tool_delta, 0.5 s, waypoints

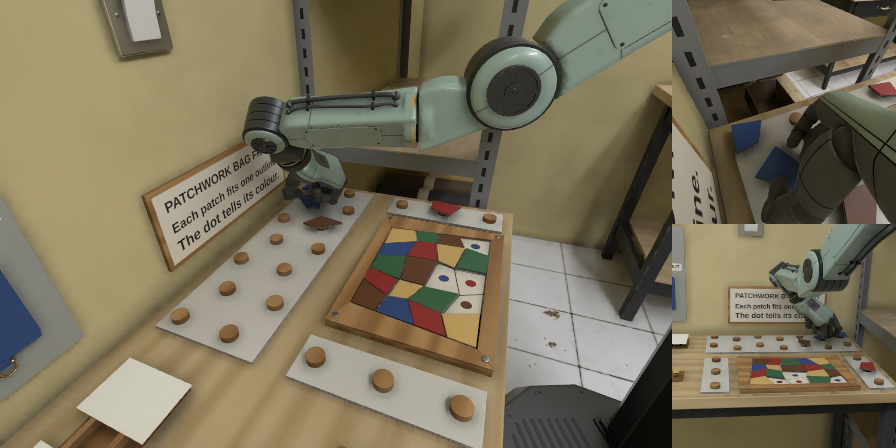R -71 368 716, -28 87 40, 92 12 38, 26, tips 22 25 129, 22 88 130, 8 53 90, -13 48 80. Base. Camera 384, -2 53 85, 100 4 0

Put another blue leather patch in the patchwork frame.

R491501514501500499500t500501500i500499500m500500500r500500500 B500500500
